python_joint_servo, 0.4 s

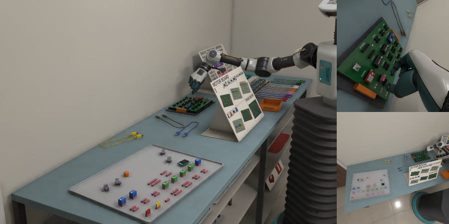R joints 33 63 65 83 -73 -75, 491 -640 71, 24 -25 -94, 72 70 0, 13, tips 15 28 124, 15 67 125, 6 45 70, -10 40 62, -22 39 56. Torso joints 280. Base. Camera 1346 1554 722, -28 -91 -31, -95 30 0
arm.servo_j([0.571, 1.107, 1.130, 1.444, -1.280, -1.305])
arm.gripper.move(0.013)
arm.move_thumb(0.015, 0.028, 0.124)
arm.move_index(0.015, 0.067, 0.125)
arm.move_middle(0.006, 0.045, 0.070)
arm.move_ring(-0.010, 0.040, 0.062)
arm.move_little(-0.022, 0.039, 0.056)
torso.move(0.280)
base.move(0.000, 0.000, 0.000)

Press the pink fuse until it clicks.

arm.servo_j([0.617, 1.090, 1.081, 1.440, -1.316, -1.330])
arm.gripper.move(0.008)
arm.move_thumb(0.016, 0.030, 0.125)
arm.move_index(0.015, 0.062, 0.125)
arm.move_middle(0.006, 0.044, 0.073)
arm.move_ring(-0.010, 0.040, 0.066)
arm.move_little(-0.021, 0.039, 0.060)
